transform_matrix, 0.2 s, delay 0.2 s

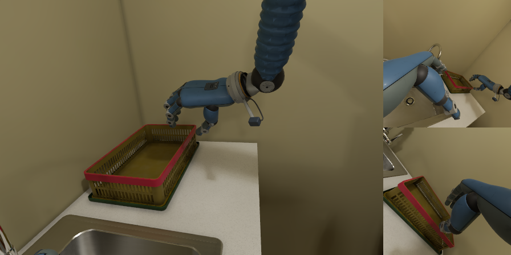R 723 -557 214, 46 -43 -78, 88 17 43, 71, tips 27 27 198, 37 123 200, 8 123 200, -22 124 193. L 604 31 267, -7 -95 -31, -98 13 -17, 154, tips 26 17 196, 37 -167 198, 7 -168 200, -22 -169 194. Camera 504 100 468, 28 -89 -36, -96 -26 -9
right matrix: 0.055 0.885 0.463 0.723 0.888 0.169 -0.429 -0.557 -0.457 0.434 -0.776 0.214; gripper: 0.071; thumb: 0.027 0.027 0.198; index: 0.037 0.123 0.200; middle: 0.008 0.123 0.200; ring: -0.022 0.124 0.193
left matrix: -0.198 -0.977 -0.075 0.604 -0.292 0.132 -0.947 0.031 0.936 -0.166 -0.311 0.267; gripper: 0.154; thumb: 0.026 0.017 0.196; index: 0.037 -0.167 0.198; middle: 0.007 -0.168 0.200; ring: -0.022 -0.169 0.194

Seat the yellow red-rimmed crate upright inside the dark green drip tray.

right matrix: 0.051 0.888 0.456 0.710 0.890 0.166 -0.424 -0.553 -0.453 0.428 -0.782 0.228; thumb: 0.027 0.026 0.198
left matrix: -0.198 -0.977 -0.072 0.605 -0.294 0.130 -0.947 0.030 0.935 -0.167 -0.313 0.267
